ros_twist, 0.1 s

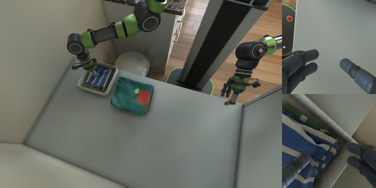R 406 -613 68, -25 -30 -92, -57 -72 40, 56, tips 0 -37 146, 12 36 147, -12 36 147. L 313 132 133, 27 7 -96, 93 23 28, 33, tips 0 26 145, 12 -24 146, -12 -25 147. Base. Camera 701 -104 831, -32 -20 -93, -43 90 -5

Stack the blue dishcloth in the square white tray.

right_twist: {linear: {x: 0.000, y: 0.000, z: 0.000}, angular: {x: 0.00, y: 0.00, z: 0.00}}
right_gripper: {position: 0.058}
right_thumb: {thumb_x: 0.000, thumb_y: 0.000, thumb_z: 0.000}
right_index: {index_x: 0.000, index_y: 0.000, index_z: 0.000}
right_middle: {middle_x: 0.000, middle_y: 0.000, middle_z: 0.000}
left_twist: {linear: {x: 0.000, y: 0.000, z: 0.000}, angular: {x: 0.00, y: 0.00, z: 0.00}}
left_gripper: {position: 0.033}
left_thumb: {thumb_x: 0.000, thumb_y: 0.000, thumb_z: 0.000}
left_index: {index_x: 0.000, index_y: 0.000, index_z: 0.000}
left_middle: {middle_x: 0.000, middle_y: 0.000, middle_z: 0.000}
cmd_vel: {linear: {x: 0.000, y: 0.000}, angular: {z: 0.00}}
